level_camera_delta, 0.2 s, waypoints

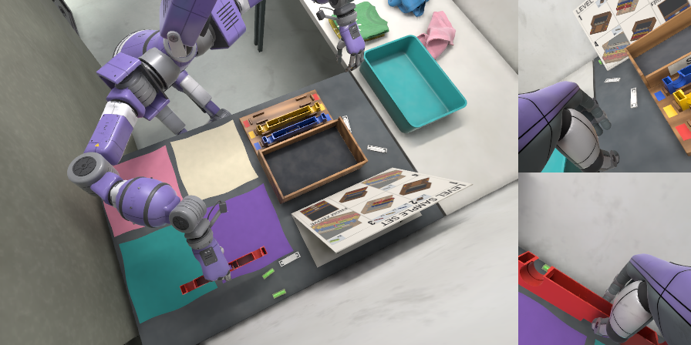R -67 815 -16, 11 97 -21, 40 -24 -89, 9, tips 15 31 124, 16 64 125, 6 45 63, -10 42 56. L 338 800 688, 5 100 -7, -56 8 82, 30, tips 15 -24 124, 21 -70 125, 5 -69 126, -12 -69 122. Base. Camera 933, 4 95 32, 100 -4 0

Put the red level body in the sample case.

R518498546501500500491t503523492i503478492m500500500r500499500 L500500500500500500499t500500500i500500500m500500500r500500500
